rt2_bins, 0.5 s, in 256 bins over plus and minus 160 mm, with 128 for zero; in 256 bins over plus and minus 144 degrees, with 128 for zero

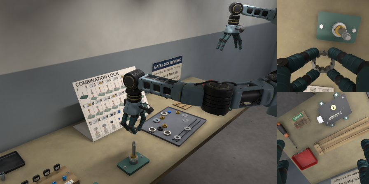R 471 -198 379, 0 0 -100, 44 90 0, 112, tips 19 -66 131, 19 66 131, -19 66 131, -19 -66 131. L 461 588 142, 1 -1 -100, -14 99 -1, 13, tips 19 15 130, 19 -14 129, -19 -13 129, -19 14 129. Base. Camera -143 1153 660, 66 -64 -39, -69 -72 2

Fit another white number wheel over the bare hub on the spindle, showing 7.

0 128 128 128 128 128 128 0 128 128 128 128 128 128 128 128 128 128 128 128 118 144 127 128 128 128 255 128 128 128 128 128 128 128 128 128 128 128 128 128 128 128
